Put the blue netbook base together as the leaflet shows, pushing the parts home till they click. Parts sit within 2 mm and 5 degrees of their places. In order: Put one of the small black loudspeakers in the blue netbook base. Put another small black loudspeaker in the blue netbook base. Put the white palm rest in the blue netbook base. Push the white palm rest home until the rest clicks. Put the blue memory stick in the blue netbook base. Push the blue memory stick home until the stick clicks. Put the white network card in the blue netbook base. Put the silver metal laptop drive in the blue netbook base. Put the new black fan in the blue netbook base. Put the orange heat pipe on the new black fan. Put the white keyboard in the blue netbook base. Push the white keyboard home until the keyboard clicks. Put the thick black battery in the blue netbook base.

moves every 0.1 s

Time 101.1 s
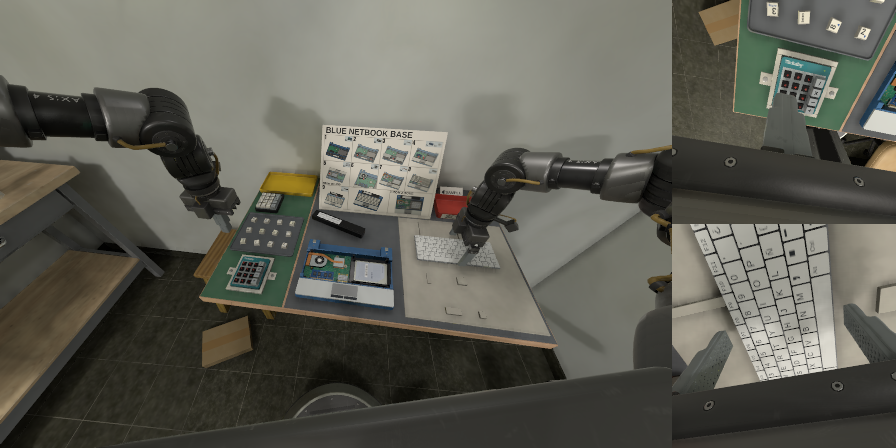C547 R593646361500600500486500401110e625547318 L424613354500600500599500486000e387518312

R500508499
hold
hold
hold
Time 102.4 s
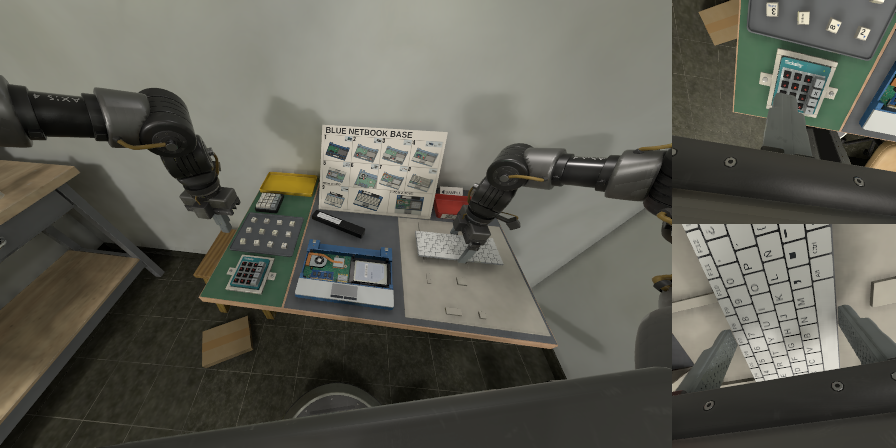C548 R592643361500600500486500401100e625545317 L424613354500600500599500486000e387518312

R448484490e479488517
R437493489e469495524
R433499487e463500527
R432500487e457500528
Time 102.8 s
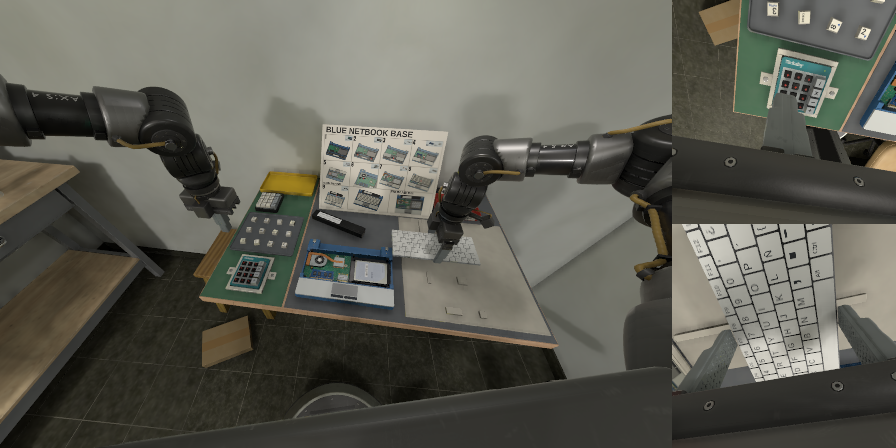C548 R568637356501600500486501401100e614542326 L424613354500600500599500486000e387518311

R432500486e454501527
R432499486e451502525
R432499486e445502523
R431499487e442502520
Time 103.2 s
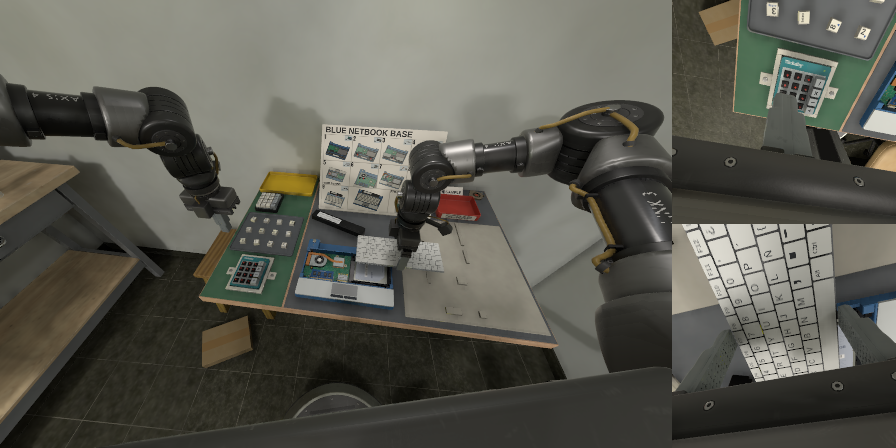C548 R540637351501600500486500401100e593542337 L424613354500600500599500486000e387518312

R431499487e441502517
R433500486e440504513
R441502488500500501500e446504508
R455508490e457507504
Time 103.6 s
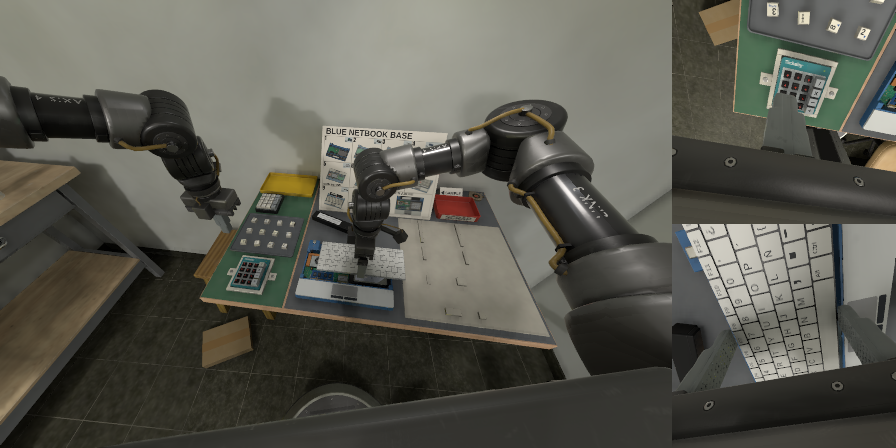C547 R516638346500600500486500401100e568545342 L424614354500600500599500486000e387519312

R473513495
R487517498
R498515499
hold
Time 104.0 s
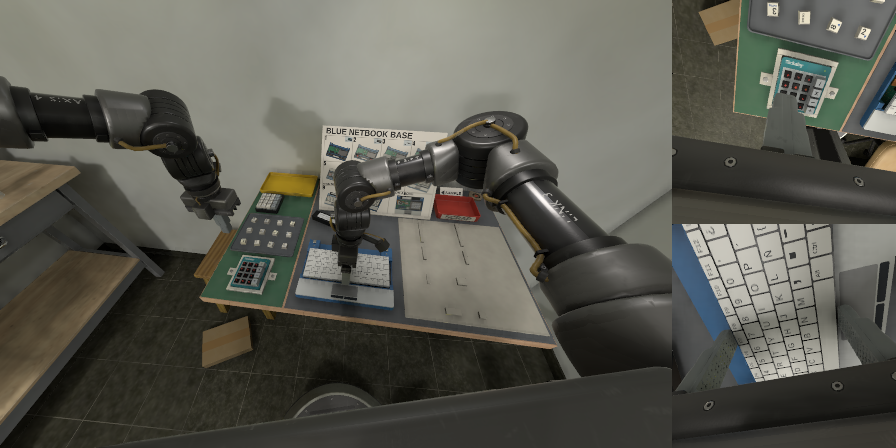C548 R505644344500600500486500401100e561549343 L424614354500600500599500486000e387519312

hold
hold
hold
hold
